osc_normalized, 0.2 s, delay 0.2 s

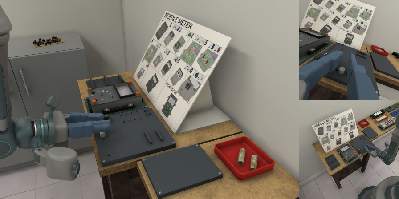R 467 -245 41, 97 -9 -22, -9 -100 1, 19. Base. Camera 282 -766 431, 46 73 -50, 84 -55 -3

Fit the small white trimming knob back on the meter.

[0.000, 0.006, -0.056, 0.000, 0.000, 0.000, 0.58, 0.000, 0.000, 0.000]
